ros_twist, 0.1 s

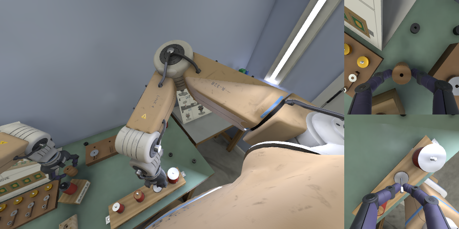R 238 -86 87, 1 -3 -100, -83 -56 1, 1, tips 0 -9 146, 0 9 146. L 550 214 42, 18 11 -98, 49 -87 -1, 35, tips 0 26 146, 0 -25 147. Base. Camera 85 -49 610, 58 -44 -69, -60 -80 0

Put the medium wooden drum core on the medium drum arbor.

right_twist: {linear: {x: 0.001, y: 0.001, z: -0.021}, angular: {x: -0.02, y: 0.01, z: -0.08}}
right_gripper: {position: 0.000}
right_thumb: {thumb_x: 0.000, thumb_y: 0.000, thumb_z: 0.000}
right_index: {index_x: 0.000, index_y: 0.000, index_z: 0.000}
left_twist: {linear: {x: 0.000, y: 0.000, z: 0.000}, angular: {x: 0.00, y: 0.00, z: 0.00}}
left_gripper: {position: 0.019}
left_thumb: {thumb_x: 0.000, thumb_y: 0.031, thumb_z: 0.011}
left_index: {index_x: 0.000, index_y: -0.031, index_z: 0.001}
cmd_vel: {linear: {x: 0.000, y: 0.000}, angular: {z: 0.00}}
